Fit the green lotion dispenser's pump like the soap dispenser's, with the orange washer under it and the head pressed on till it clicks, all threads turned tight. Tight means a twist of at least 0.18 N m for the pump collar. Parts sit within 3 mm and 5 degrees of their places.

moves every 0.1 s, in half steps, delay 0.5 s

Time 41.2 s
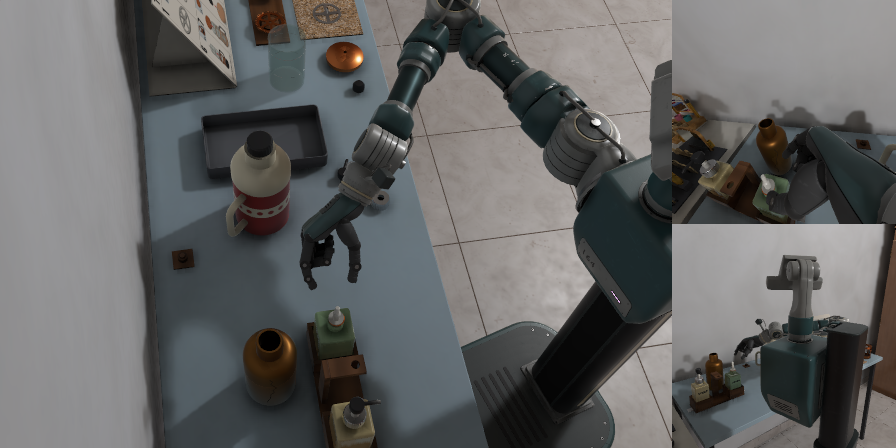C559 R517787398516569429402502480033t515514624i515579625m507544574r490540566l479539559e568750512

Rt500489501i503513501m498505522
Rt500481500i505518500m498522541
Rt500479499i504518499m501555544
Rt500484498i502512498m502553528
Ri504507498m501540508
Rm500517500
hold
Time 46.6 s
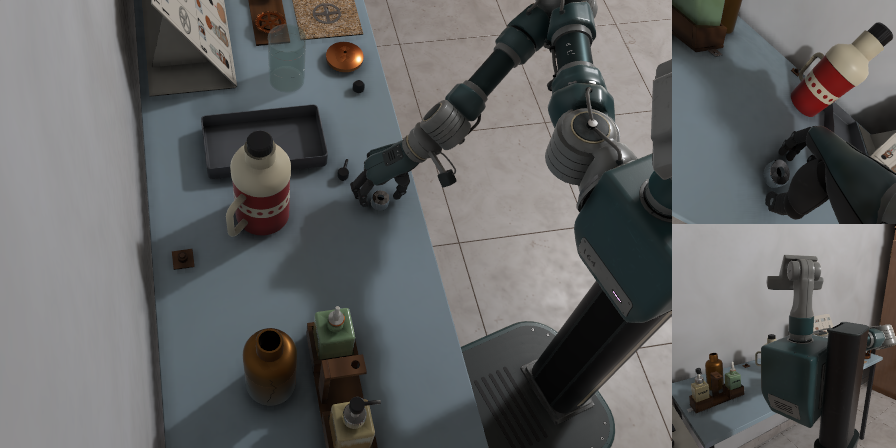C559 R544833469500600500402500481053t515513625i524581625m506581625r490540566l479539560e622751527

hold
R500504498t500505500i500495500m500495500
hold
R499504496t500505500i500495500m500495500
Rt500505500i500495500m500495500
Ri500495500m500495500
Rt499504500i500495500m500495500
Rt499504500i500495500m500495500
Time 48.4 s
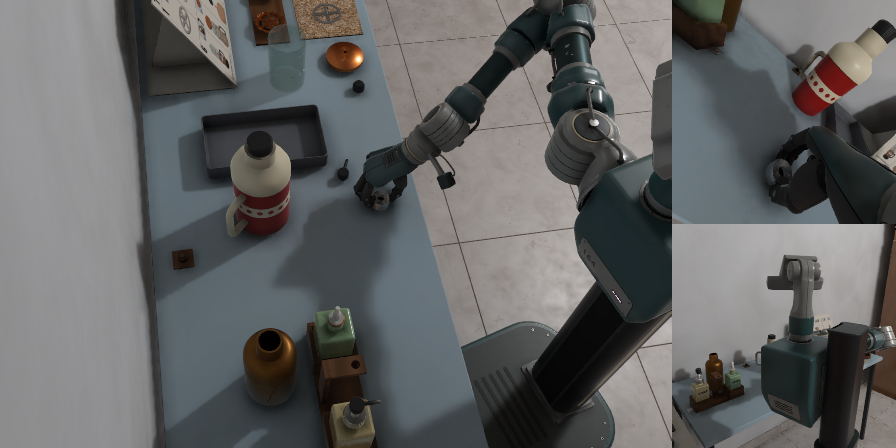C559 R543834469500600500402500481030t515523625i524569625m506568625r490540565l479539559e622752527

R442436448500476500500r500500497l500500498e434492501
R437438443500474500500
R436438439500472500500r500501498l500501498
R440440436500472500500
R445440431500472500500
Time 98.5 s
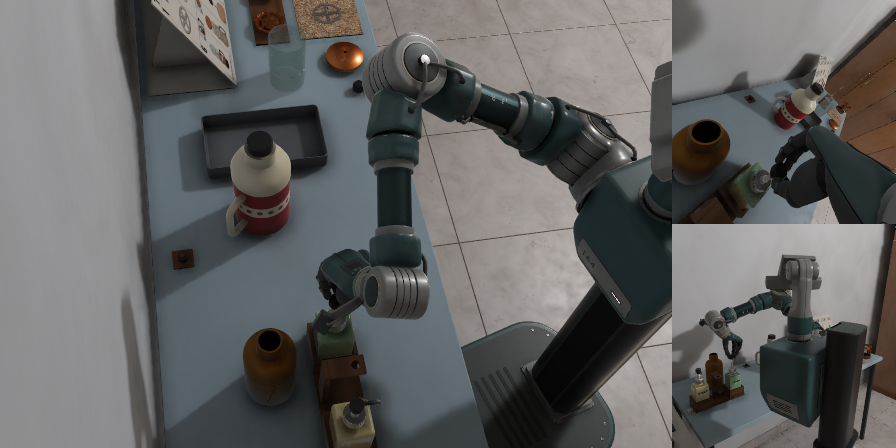C559 R519784387500600500450500586016t515532624i524564625m506562625r490543556l478541551e539713443

hold
R504498499
R504498501
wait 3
R508510498501500504500t502524491i498485495m500489495
R512518497501502506500t503527489i498484494m499487494
R510520498t503528489
R504518499
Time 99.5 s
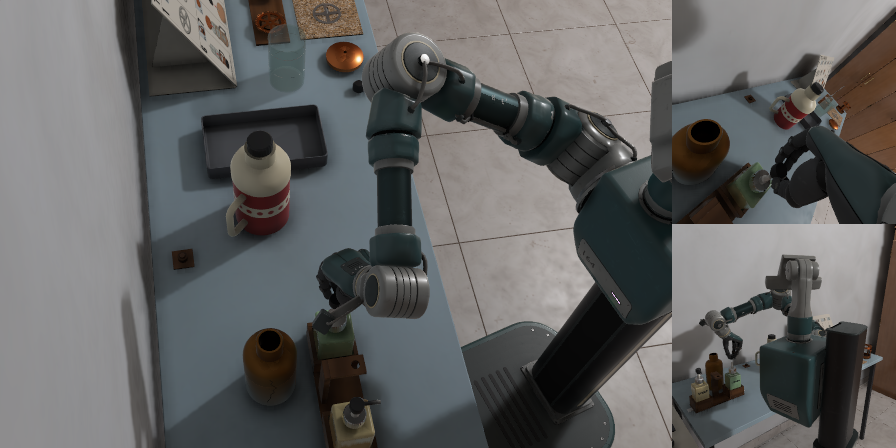C559 R519784388500600500450500586016t515532624i524564625m506562625r490543556l478541551e539713444

R502518500
R502518500
R504520499
R504524499
hold
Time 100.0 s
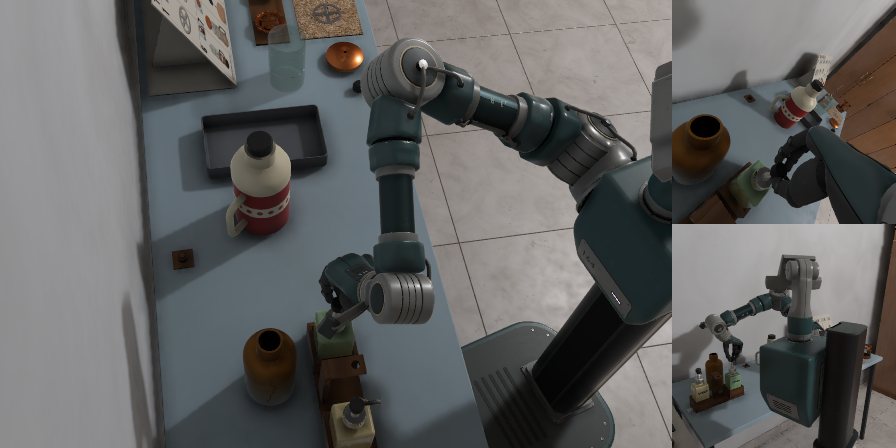C559 R520788387498600500450499587014t515532624i525563625m505561625r490543556l478541551e539714442

hold
R504502501
R504492501
R504492501t504528489i496484495m501490496
hold
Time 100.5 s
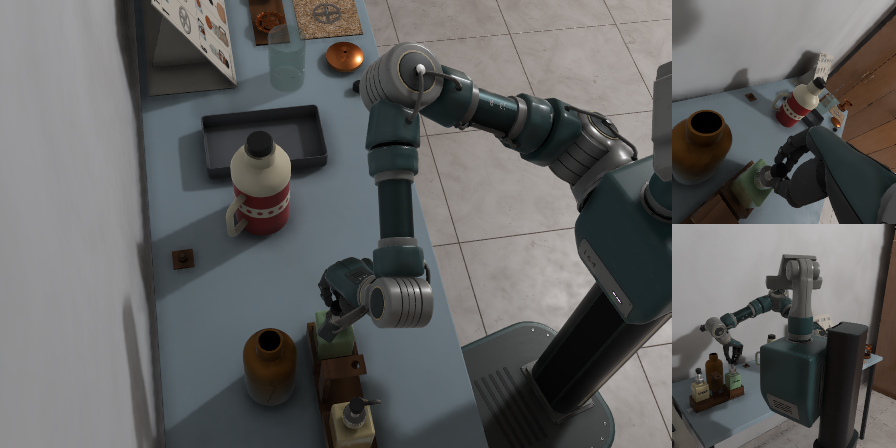C559 R520791387497600500450498587014t515533624i525563625m505560624r490543556l478541551e538716442

hold
hold
R501494498
hold
hold
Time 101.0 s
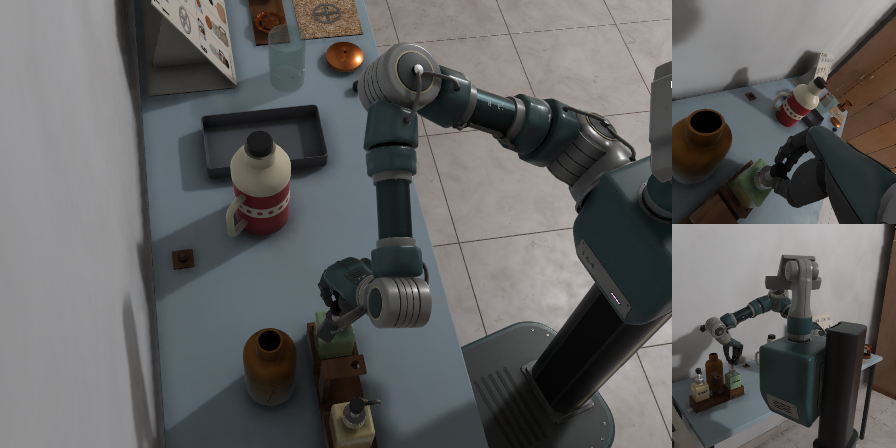C559 R520791388498600500450499587014t515533624i525563625m506561625r490543556l478541551e538716442

hold
R504498499t504527489i496482494m499488495
R504500499t503521492i497486495m499491496
Rt501507498i499495499m500497499
R502500500t500499500i501500500m501501500
Rt500499500i500501500m501502500
Rt500499500i500502500m500502500
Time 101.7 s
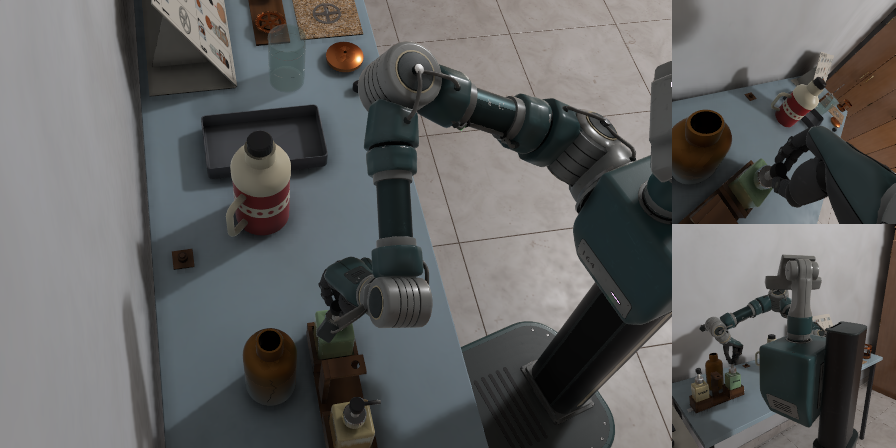C559 R520790387498600500450499587014t515533624i524564626m507561625r490543556l478541551e538716442

Rt500499500i500502500m500503500
Rt500494500i500505500m500506500r500499501l500499501
Rt500491500i500507500m500508500r500500503l501498503
Rt500493500i499504500m500506500r500499504l500498505
Rt500497500r500498507
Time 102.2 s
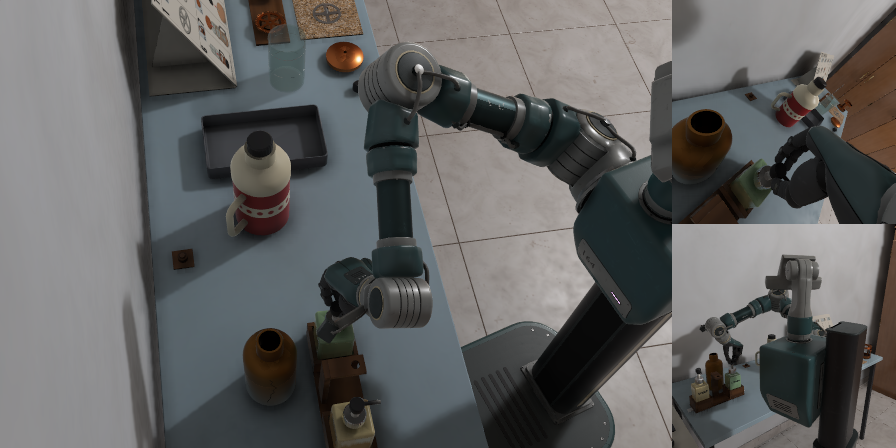C559 R520790387498600500450499587019t515530625i525565626m507563625r490543556l478541551e538716442

hold
Rr500499505l501500502
Rr500500502
Rr500500502l501500502
Rl500500502
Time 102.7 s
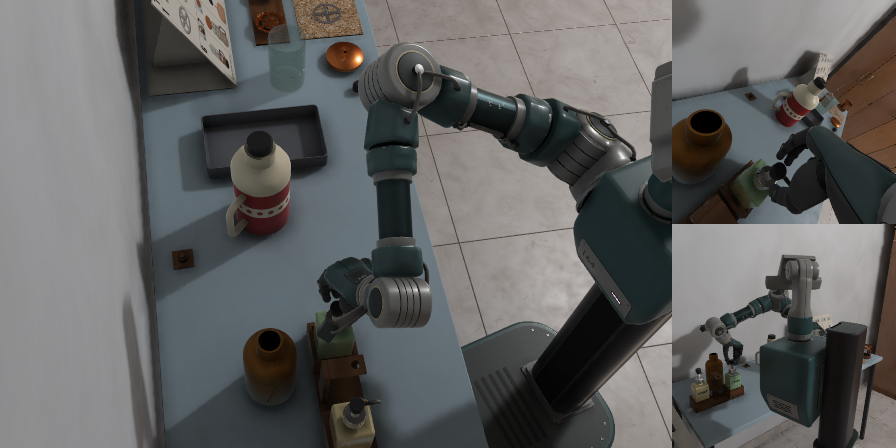C559 R520790388498600500450499587034t515522625i524572626m506571625r490542560l478539555e538716442

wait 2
R504480499l500500501
R504460501t500498500i500501500m500502500e512476505
R512446505t500493500i500507500m500507500e524454507
R525444511t500487500i500512500m500512500e527450512
R544444520i500511499m500511500e526454525
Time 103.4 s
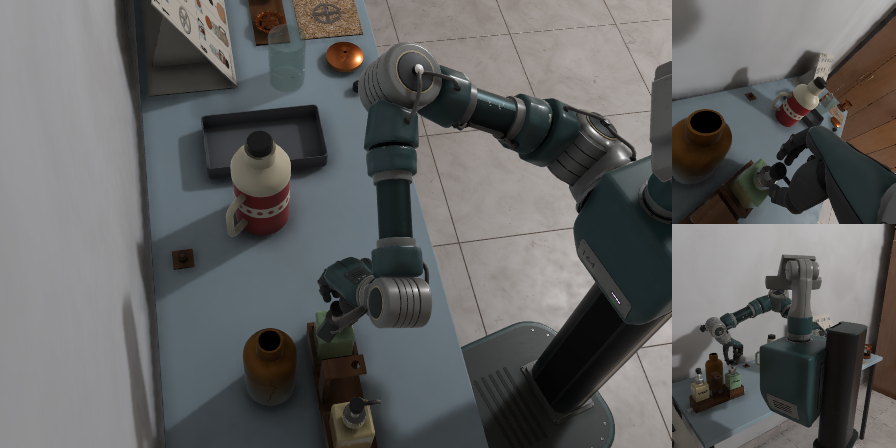C559 R520791388498600500450499587034t515522625i524572626m506572625r490540566l479539559e538716442

R559446531e536444531
R564446536e539446534
R564448534e533460537
R552458527e526474531
R537470518e525476521
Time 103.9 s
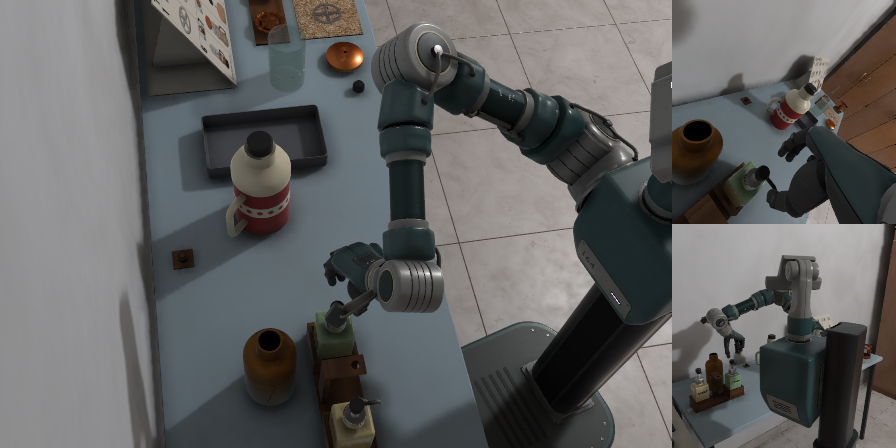C559 R524779389498600500450499587052t515513625i524580626m507581626r490540566l478539560e542708444

R522484507e517484510
Re505494503
hold
R502500500
hold
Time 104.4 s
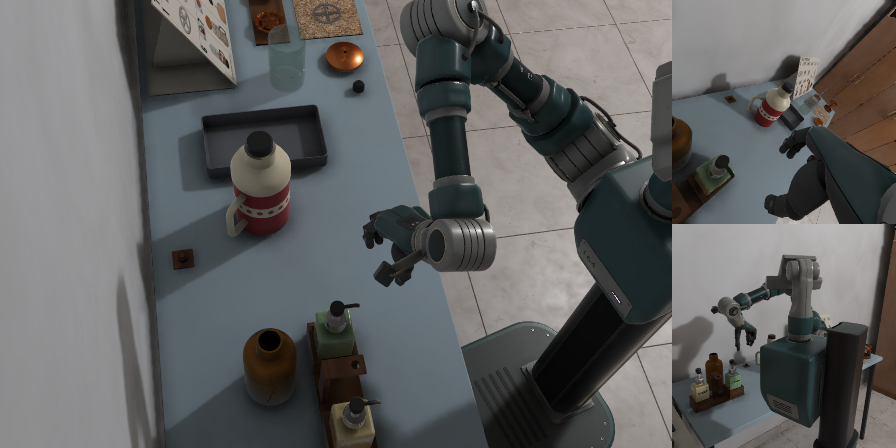C559 R538767398497600500450499587060t515509625i524585625m507585625r490540566l478539560e551696453

hold
hold
hold
hold
hold
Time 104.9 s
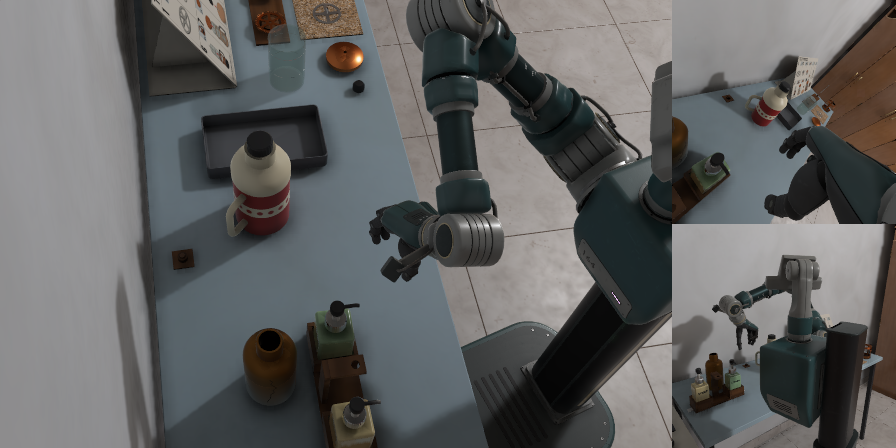C559 R540766399498600500450499587060t515509625i524585625m507585625r490540566l478539560e553694454

hold
hold
hold
hold
hold
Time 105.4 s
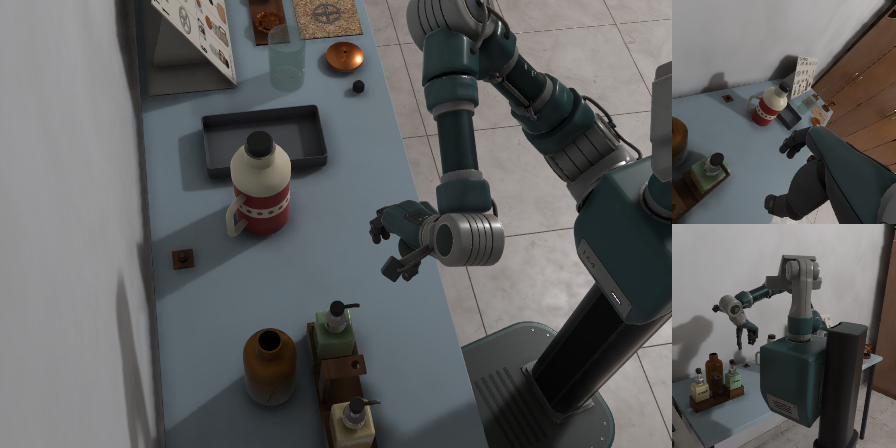C559 R540765399498600500450499587060t515509625i524585625m507585625r490540566l478539560e553694454

hold
hold
hold
hold
hold
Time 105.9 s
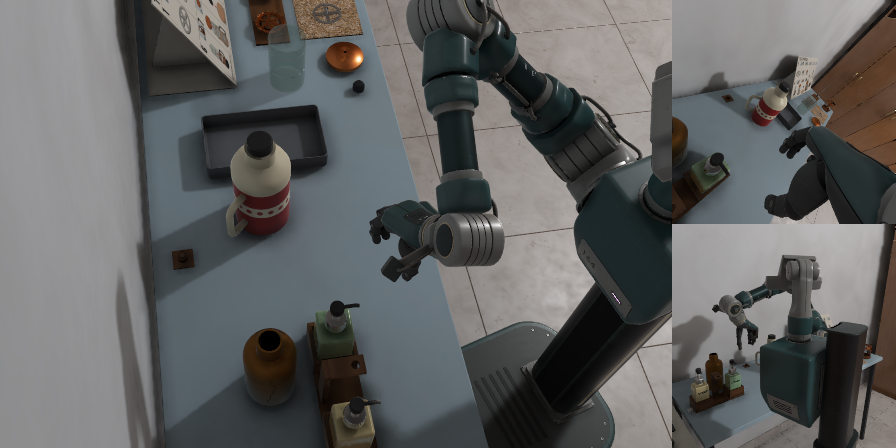C559 R540765399498600500450499587060t515509625i524585625m507585625r490540566l478539560e553694454

done
